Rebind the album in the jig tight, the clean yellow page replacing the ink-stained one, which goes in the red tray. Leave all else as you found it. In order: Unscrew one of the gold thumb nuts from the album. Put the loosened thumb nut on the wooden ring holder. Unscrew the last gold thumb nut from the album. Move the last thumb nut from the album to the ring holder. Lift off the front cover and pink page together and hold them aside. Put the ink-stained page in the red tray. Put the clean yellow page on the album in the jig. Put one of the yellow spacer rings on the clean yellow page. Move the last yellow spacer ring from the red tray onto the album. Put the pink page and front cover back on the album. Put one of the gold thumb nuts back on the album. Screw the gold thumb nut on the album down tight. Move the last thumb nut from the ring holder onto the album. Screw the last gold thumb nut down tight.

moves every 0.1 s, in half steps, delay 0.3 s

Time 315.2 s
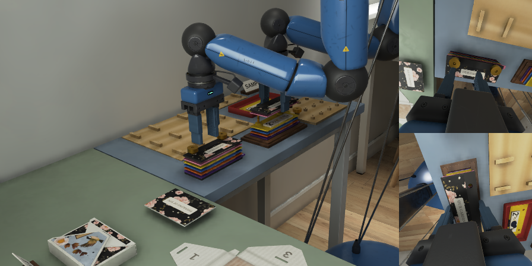C521 R546603553500600500428500569058e623563564 L496601501501600500568499573045e571564488

hold
hold
R502504499
R502508499
R500508500 L500500500
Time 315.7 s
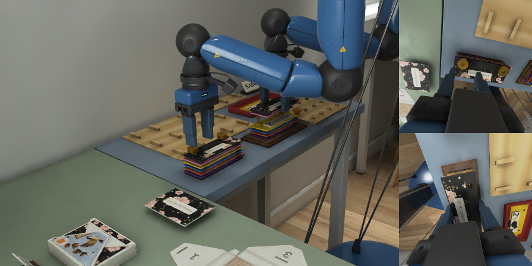C521 R547603554500600500428500569058e623563564 L495601499500600500568500573045e570564488

R500508500
R500508500
R500508500
hold
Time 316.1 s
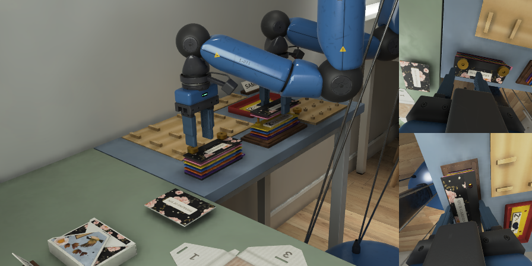C521 R547604554500600500428500569058e624563564 L494601499500600500568500573045e570564488

hold
hold
R500512500
R500524500
R500524500
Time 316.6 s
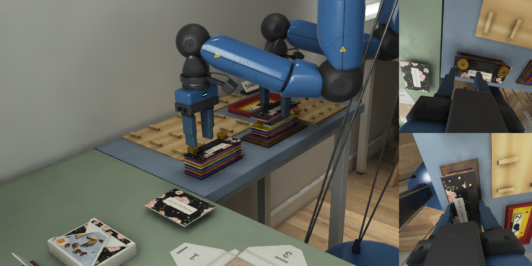C521 R547606554500600500428500569058e624563564 L494601499500600500568500573045e570564488

R500516500500500500513
hold
hold
R502500499
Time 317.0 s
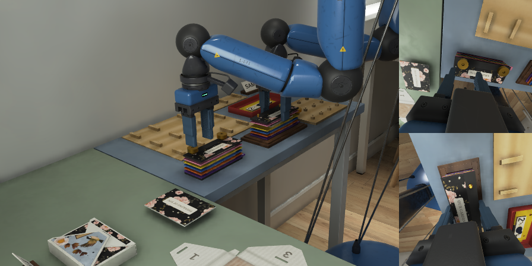C521 R546610554500600500428500569058e625563565 L494601499500600500568500573045e570564488

hold
hold
hold
R500480500
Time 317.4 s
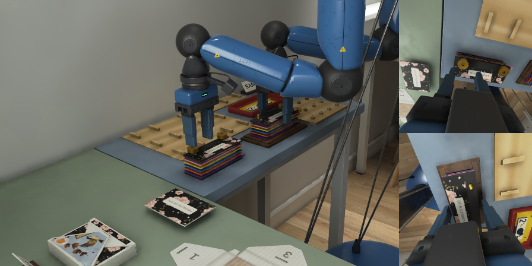C521 R547611554500600500428500569071e625563565 L494601499500600500568500573045e570564488

R501464502500496500470
R506468510500484500500
R516478521500470500500
R531484542500462500500
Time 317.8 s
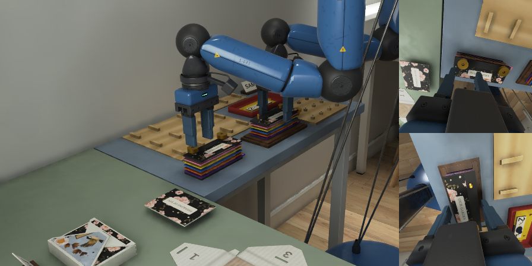C521 R547607554500600500427500569071e624563564 L494601499500600500568500573045e570564488

R545486562500462500500
R553490571500462500500
R556500574502462499500
R555520572503464501500
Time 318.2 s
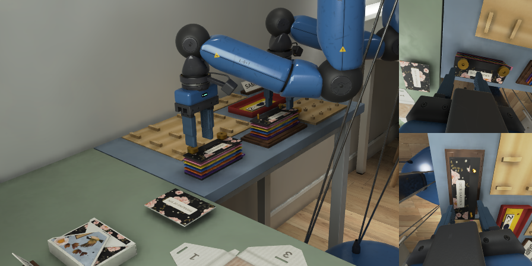C521 R553602563500600499412500547040e630564566 L494601499500600500568500573045e570564488

R550538566501464502500
R536546551500462500500
R522544531502464499500
R510526513502478499500
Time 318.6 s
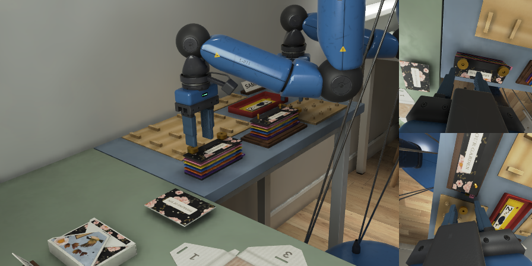C521 R565606578499600499402500521041e642565566 L495601499500600500568500573045e570564488

hold
R500500500
hold
R500500500
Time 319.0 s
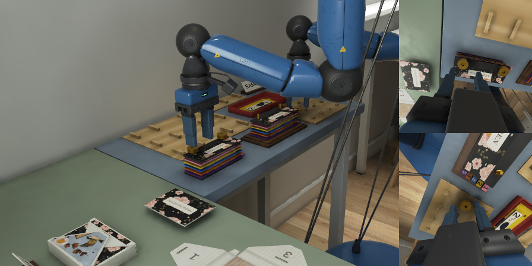C521 R568612582500600499400500503041e645564565 L494601499500600500568500573045e570564488

R500508500 L500500500
R500514500
R500516500
R500516500
R500510500
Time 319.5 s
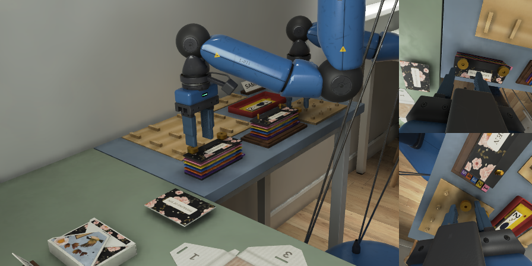C521 R568614582500600500400500503041e645564565 L494601499500600500568500573045e570564488

hold
hold
R500500500500500500460
hold
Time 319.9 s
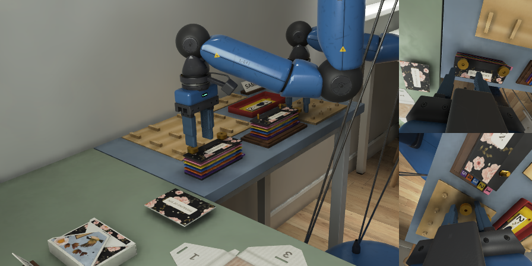C521 R568616582500600500400500504041e646564565 L494601499500600500568500573045e570564488

hold
hold
hold
hold
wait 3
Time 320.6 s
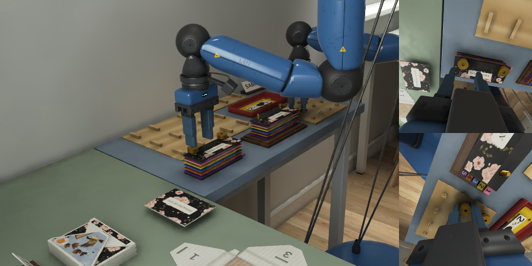C521 R568616582500600500400500504025e646564565 L494601499500600500568500573045e570564488

hold
R500484500500494500500
R499468498500488500500
R492450491500482500500
R483440478500474500500
R466448457500466500500
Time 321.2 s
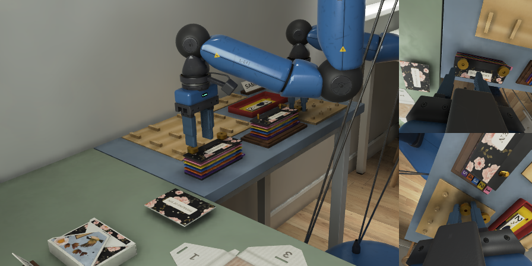C521 R568613582500600500400500499025e645564565 L494601499500600500568500573045e570564488

R451464438500464500500
R441480426500464500500
R437494423500466500500
R437500423497466499500
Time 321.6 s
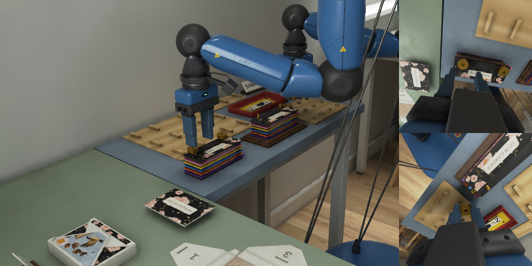C521 R561602573500600500403500475025e638565567 L495601499500600500568500573045e570564488

R437500423498464501500
R438498425498466501500
R445500433498470501500
R460500451500478500500
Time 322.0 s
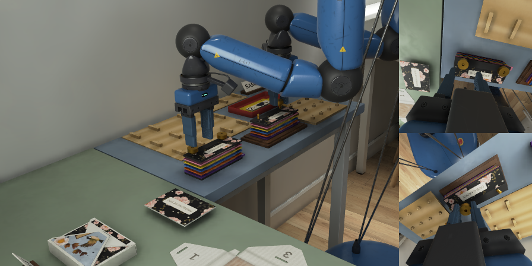C521 R547601556500600500413500450025e623563565 L494601499500600500568500573045e570564488

R476500470500486500500
R490500487
hold
hold
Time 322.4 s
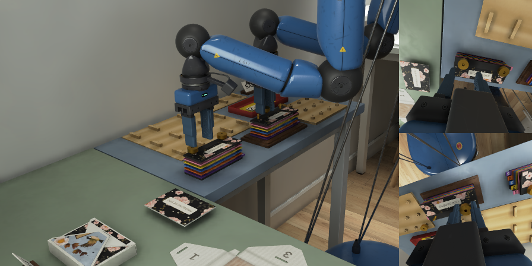C521 R538601545501600500424501435025e613561561 L494601499500600500568500573045e570564488

R500498500
R498500501
R492500507
R486500512
